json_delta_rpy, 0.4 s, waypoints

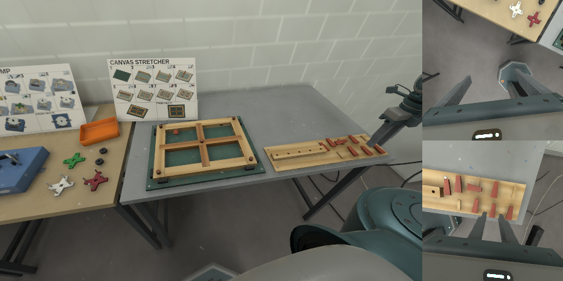R 269 -842 64, 0 1 -100, -26 -97 -1, 35. L 340 432 302, 0 0 -100, 28 -96 0, 128. Base. Head -25 46. Camera 125 -35 565, 63 -29 -72, -42 -91 0

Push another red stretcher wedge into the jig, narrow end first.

{"right": {"position": {"x": -34.2, "y": -54.3, "z": -24.3}, "rotation": {"roll": -0.7, "pitch": -0.1, "yaw": 0.7}}, "left": {"position": {"x": -0.1, "y": 0.5, "z": -0.1}, "rotation": {"roll": 0.0, "pitch": 0.1, "yaw": -0.7}}, "base": {"forward": -0.5, "left": 0.5, "turn_left": 0.0}}
